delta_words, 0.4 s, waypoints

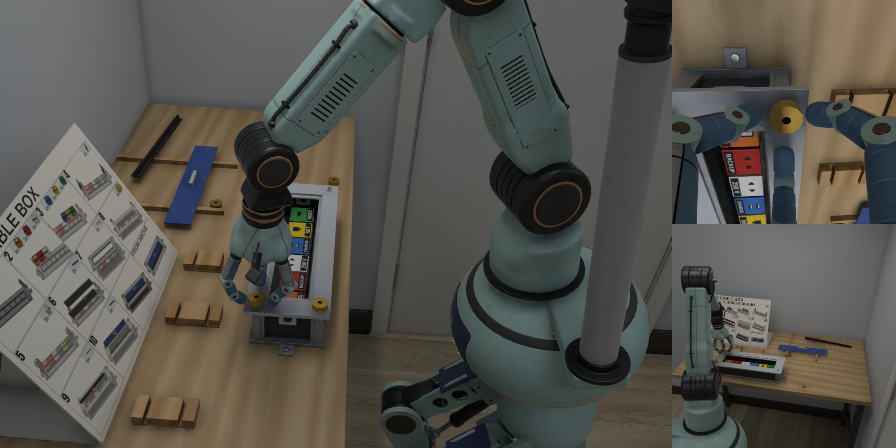R -82 722 791, -6 100 4, -85 -7 53, 38, tips 0 -27 146, 24 14 147, -23 14 147. Base. Camera 1620, 3 59 80, 100 -6 0

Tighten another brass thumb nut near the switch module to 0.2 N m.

R left 20 away 3 ccw 54 open 1t500500500i500500500m500500500 B500500500
